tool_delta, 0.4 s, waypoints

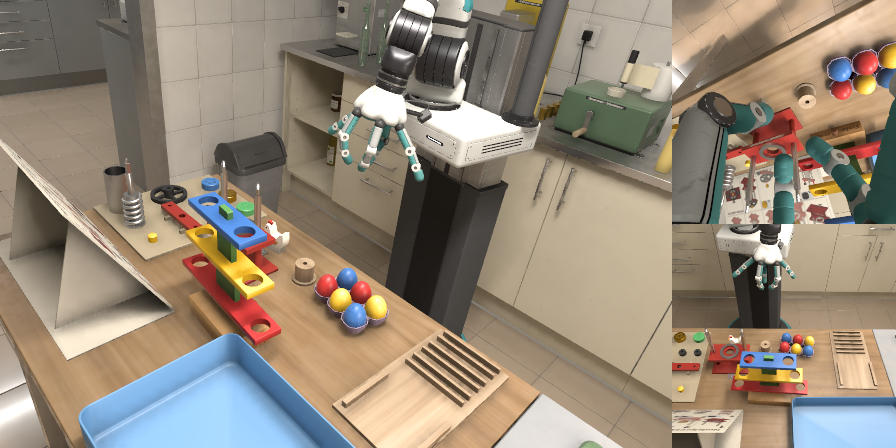R 92 416 935, -23 97 -10, -58 -21 -79, 40, tips 0 -28 147, 113 -36 129, 17 23 147, -17 22 147, -113 -37 129. Base. Camera 657, 5 52 85, 100 -9 0

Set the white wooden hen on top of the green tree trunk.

R494502501500500500501t500500500i499500500m500500500r500500500l500500500 B577441501
